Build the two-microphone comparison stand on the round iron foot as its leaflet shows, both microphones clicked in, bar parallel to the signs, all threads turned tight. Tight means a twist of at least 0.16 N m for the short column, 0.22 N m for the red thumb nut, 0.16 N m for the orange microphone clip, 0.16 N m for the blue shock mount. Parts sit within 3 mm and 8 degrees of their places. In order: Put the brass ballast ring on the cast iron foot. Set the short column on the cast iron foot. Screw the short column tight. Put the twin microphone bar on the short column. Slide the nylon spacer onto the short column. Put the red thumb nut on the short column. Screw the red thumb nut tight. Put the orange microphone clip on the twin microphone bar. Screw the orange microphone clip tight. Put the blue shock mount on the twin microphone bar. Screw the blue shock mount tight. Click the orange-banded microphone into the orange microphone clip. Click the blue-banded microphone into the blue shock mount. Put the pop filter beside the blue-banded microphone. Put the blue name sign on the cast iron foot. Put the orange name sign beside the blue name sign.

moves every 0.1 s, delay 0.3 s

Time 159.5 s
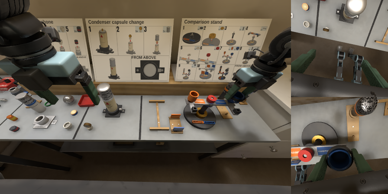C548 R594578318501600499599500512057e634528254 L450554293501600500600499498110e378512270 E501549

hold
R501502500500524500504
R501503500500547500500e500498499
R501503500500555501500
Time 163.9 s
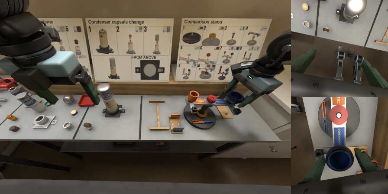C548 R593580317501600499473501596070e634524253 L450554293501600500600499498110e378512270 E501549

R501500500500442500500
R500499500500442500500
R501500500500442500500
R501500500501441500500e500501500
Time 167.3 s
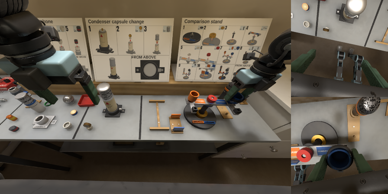C548 R594579317500600499600500493058e635528253 L451554293501600500600499498110e378512270 E501549

R500500500500558500500e499498501
R501500500500558500500
R501500500500559500500e499495500
R500500500500558500500
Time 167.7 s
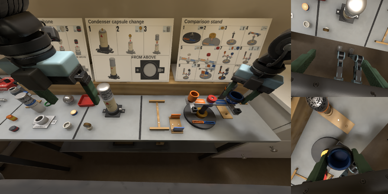C548 R593579317501600500566499425058e634528253 L450554293501600499600499498110e378512270 E501549

R500500500500558500500
R500500500500558500500
R501500500500558500500e500497499
R501500500500558500500
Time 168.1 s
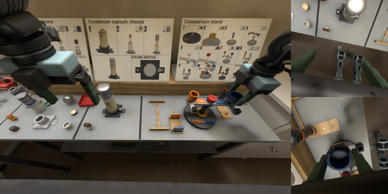C548 R593579317501600499483500401058e634526253 L451554293501600500600499498110e378512270 E501549

R500500500500559500500
R500500500500558500500e500497499
R500500500500558500500
R500500500500557500500
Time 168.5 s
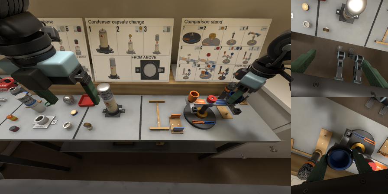C548 R594579317501600499408501461058e634526253 L451554293501600500600499498110e378512270 E501549

R501500500500558500500e500497499
R501500500500558500500
R500500500500558500500
R501500500501559500500e499497500
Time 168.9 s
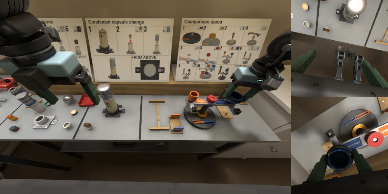C548 R593579317501600499412501547058e634525253 L450554293501600499600499498110e378512270 E501549

R501500500500558500500
R501500500500558500500
R501500500500558500500e500497499
R501500500500554500500
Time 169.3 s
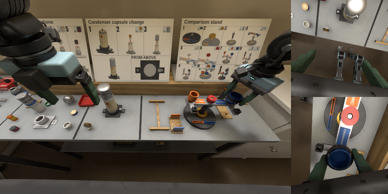C548 R593579317501600499481501598058e634524253 L450554293501600499600499498110e378512270 E501549

R500500500500534500500
R501500500500512500500
hold
hold
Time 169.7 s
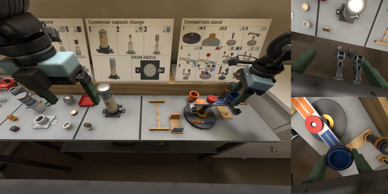C548 R593580317500600499558501582058e634523253 L451554293501600500600499498110e378512270 E501549

R501500500500500499512
hold
hold
hold
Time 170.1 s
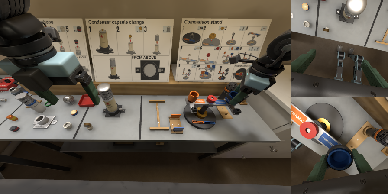C548 R593580317500600499562501579058e634523253 L451554293501600499600499498110e378512270 E501549

R499500500500495500500
R499500500500475500500
R500500500500454500500e500501500
R501500500500444500500
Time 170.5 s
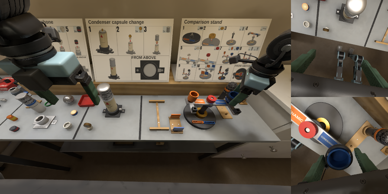C548 R594580317501600499561500579070e634523253 L450554293501600499600499498110e378512270 E501549

R500500500500442500500
R500500500500441500500e500500500
R500500500500442500500
R500500500500442500500
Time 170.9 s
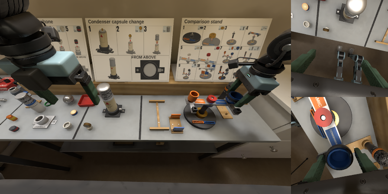C548 R594579317501600499496501600070e634524253 L450554293501600500600499498110e378512270 E501549

R500501500500442500500
R500500500500442500500e500500500
R500500500500442500500
R499499500500441500500
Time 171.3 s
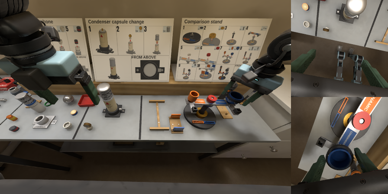C548 R594579317501600499427501569070e634525253 L450554293501600500600499498110e378512270 E501549

R500500500500442500500
R500500500500442500500e500500500
R500500500500442500500
R500500500500441500500
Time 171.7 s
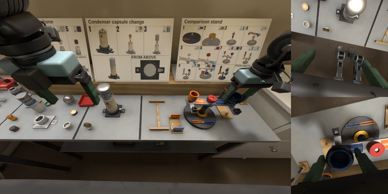C548 R593579317501600499403501476070e634526253 L451554293501600500600499498110e378512270 E501549

R500501500500442500500e500500500
R500500500500443500500
R500499500500442500500
R501500500500442500500
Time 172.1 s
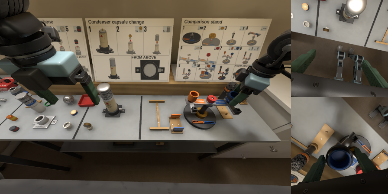C548 R594580317501600499458500409070e634527253 L451554293501600499600499498110e378512270 E501549

R500500500500442500500e500501500
R500500500500443500500
R500500500500442500500
R500500500500441500500e500500500
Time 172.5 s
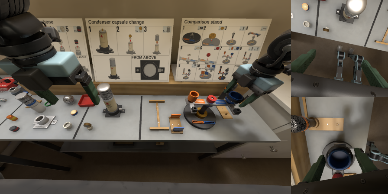C548 R594580317501600499544499410070e635528253 L450554293501600499600499498110e378512270 E501549

R500501500500442500500
R500500501500442500500
R500500500500447499495e500500500
R500500500500467500500
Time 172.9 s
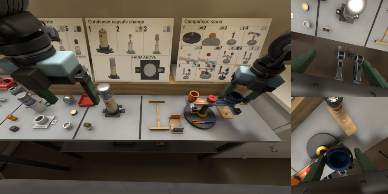C548 R594579317500600499594499467070e635528253 L450554293501600500600499498110e378512270 E501549

R499500500500489500495
R500500500500498500495
R500500500500500500495
R500500500500501500495
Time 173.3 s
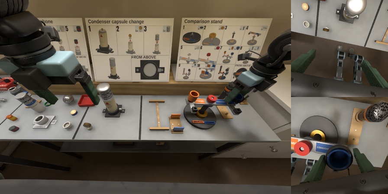C548 R594579317501600499592500538065e635528253 L450554293501600499600499498110e378512270 E501549

hold
hold
R501500500500504500495
R501500500500525500500
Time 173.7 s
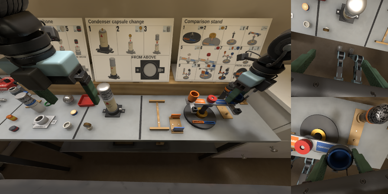C548 R593579317501600499592500539058e635528253 L450554293501600500600499498110e378512270 E501549

R501500500500547500500
R501500500500556500504e500497499
R500500500500558500500
R500500500500558500500
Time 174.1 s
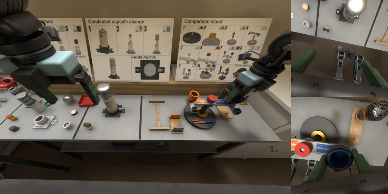C548 R594579317501600499597500524058e635528253 L451554293501600500600499498110e378512270 E501549

R501500500500559500500e499498501
R501500500500558500500
R501500500500559500500
R501500500500558500500e500497499
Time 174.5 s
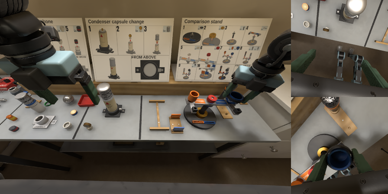C548 R593579317501600499574499433058e634527253 L450554293501600500600499498110e378512270 E501549

R501500500500558500500
R501500500500558500500
R501500500500558500500e500497499
R501500500500559500500
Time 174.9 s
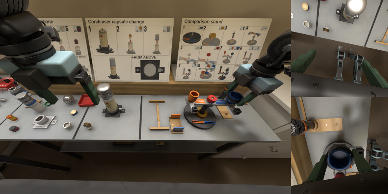C548 R594580317501600499494499400058e634527253 L451554293501600500600499498110e378512270 E501549

R501500500500559500500
R501500500500559500500e500497499
R501500500500558500500
R501500500500557500500
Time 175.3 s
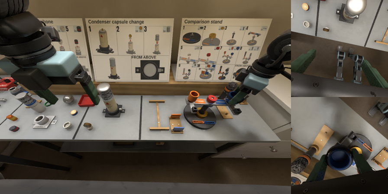C548 R594580317501600499419500442058e634526253 L451554293501600500600499498110e378512270 E501549

R501500500500558500500e499496500
R501500500500559500500
R501500500500558500500
R501500500500558500500
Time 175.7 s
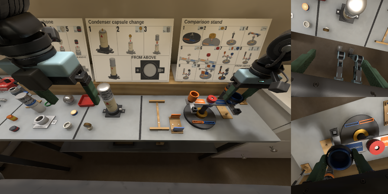C548 R594580317501600499401501515058e634526253 L451554293501600499600499498110e378512270 E501549

R501500500500558500500e499496500
R501500500500558500500
R501500500500558500500
R501500500500559500500
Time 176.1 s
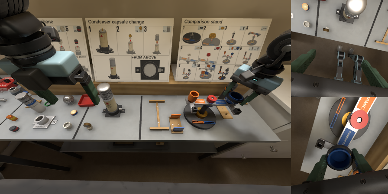C548 R593580317501600499460501591058e634524253 L450554293501600499600499498110e378512270 E501549

R501500500500554500500e499496500
R501500500500533500500
R501500500500512500500
hold
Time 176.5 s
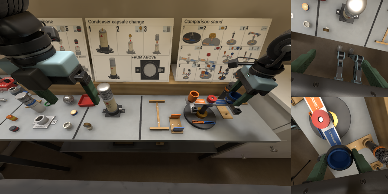C548 R593580317500600499545501589058e634523253 L450554293501600499600499498110e378512270 E501549

hold
R501500500500500500512
hold
hold
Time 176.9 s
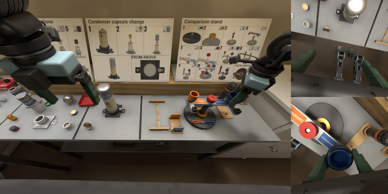C548 R593580317500600499562500579058e634523253 L451554293501600500600499498110e378512270 E501549

hold
R499500500500496500500
R499500500500477500500
R500500500500458500500
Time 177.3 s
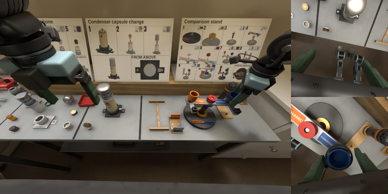C548 R594580317500600499562500579070e634523253 L450554293501600499600499498110e378512270 E501549

R501500500500449500500e500500500
R500500500500448500500
R499499500501448500500
R500500500500447500500
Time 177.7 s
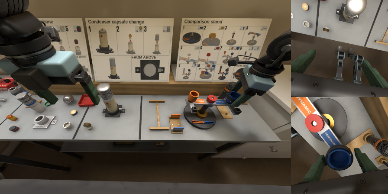C548 R594580317500600499523501597070e634524253 L450554293501600499600499498110e378512270 E501549

R501500500500447500500e500500500
R500501500500448500500
R499500500500448500500
R500500500500447500500
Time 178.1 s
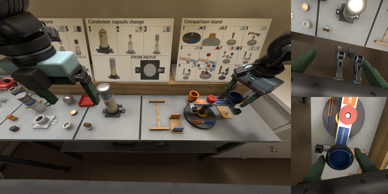C548 R594580317501600499446501584070e634525253 L450554293501600500600499498110e378512270 E501549

R500500500500447500500e500500500
R500500500500448500500
R500500500500448500500
R500500500500448500500
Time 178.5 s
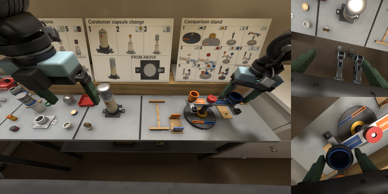C548 R594580317501600499405501530070e634526253 L450554293501600499600499498110e378512270 E501549

R500500500500448500500e500501500
R500500500500452500495
R500500500500470500500
hold
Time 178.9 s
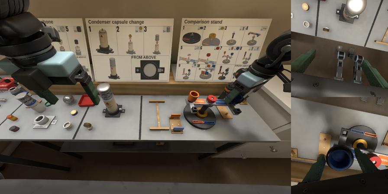C548 R594580317501600499417500444070e634527253 L450554293501600499600499498110e378512270 E501549

R500500500500499500495
hold
R500500500500500500495
hold
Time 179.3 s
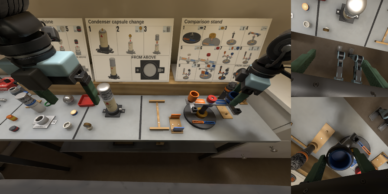C548 R594580317501600499443500418065e634527253 L450554293501600499600499498110e378512270 E501549

R500500500500500500495
R500500500500504500500
R500500500500522500495e500497499
R500500500500542500500
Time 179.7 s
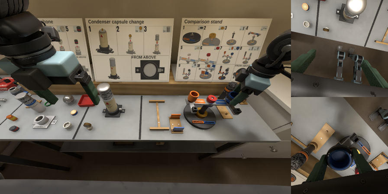C548 R594580317501600499443500418058e634527253 L450554293501600500600499498110e378512270 E501549

R500500500500551500500
R500500500500552500500e500497499
R500500500500552500500
R500500500500552500500
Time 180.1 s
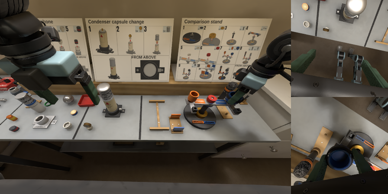C548 R594580317501600499414500449058e634526253 L451554293501600500600499498110e378512270 E501549

R501500500501552500500
R501500500501552500500e499496500
R501500500500553500500
R501500500500553500500
